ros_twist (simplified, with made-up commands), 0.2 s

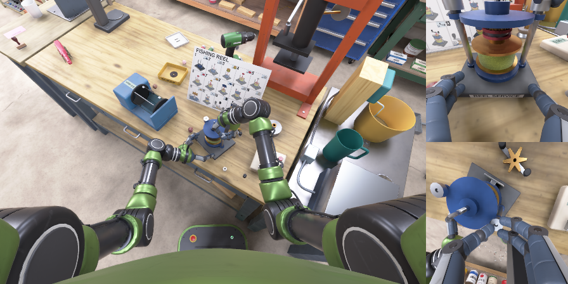R 521 -57 1044, 4 14 -99, -26 -95 -14, 5, tips 0 -13 143, 12 13 146, -12 7 145. L 527 32 934, 56 -70 -45, -80 -60 -7, 109, tips 0 63 145, 12 -63 147, -12 -63 146. Base. Camera 92 -2 1802, 46 -1 -89, -2 -100 0

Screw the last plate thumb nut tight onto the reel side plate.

right_twist: {linear: {x: 0.002, y: 0.000, z: -0.002}, angular: {x: 0.00, y: 0.02, z: -1.06}}
right_gripper: {position: 0.000}
right_thumb: {thumb_x: 0.000, thumb_y: 0.009, thumb_z: -0.010}
right_index: {index_x: 0.000, index_y: -0.004, index_z: -0.006}
right_middle: {middle_x: 0.000, middle_y: 0.000, middle_z: 0.000}
left_twist: {linear: {x: 0.000, y: 0.000, z: 0.000}, angular: {x: 0.00, y: 0.00, z: 0.00}}
left_gripper: {position: 0.109}
left_thumb: {thumb_x: 0.000, thumb_y: 0.000, thumb_z: 0.000}
left_index: {index_x: 0.000, index_y: 0.000, index_z: 0.000}
left_middle: {middle_x: 0.000, middle_y: 0.000, middle_z: 0.000}
cmd_vel: {linear: {x: 0.000, y: 0.000}, angular: {z: 0.00}}
